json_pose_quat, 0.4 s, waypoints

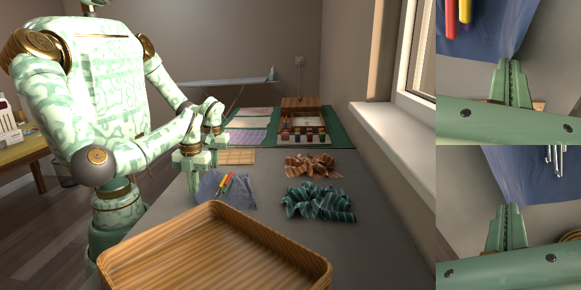R 354 -71 50, -4 0 -100, 100 -3 -4, 1. L 361 130 44, -5 0 -100, -100 2 5, 2. Base. Camera 670 -792 454, -28 90 -33, 96 27 -8
{"right": {"position": [0.354, -0.071, 0.050], "rotation": [0.011, -0.716, -0.698, 0.014], "gripper": 0.001}, "left": {"position": [0.361, 0.130, 0.044], "rotation": [0.016, 0.700, -0.714, -0.017], "gripper": 0.002}, "base": [0.000, 0.000, 0.000]}

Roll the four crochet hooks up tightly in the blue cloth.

{"right": {"position": [0.379, -0.071, 0.065], "rotation": [0.046, -0.715, -0.696, 0.049]}, "left": {"position": [0.384, 0.130, 0.061], "rotation": [0.049, 0.698, -0.712, -0.049], "gripper": 0.000}}
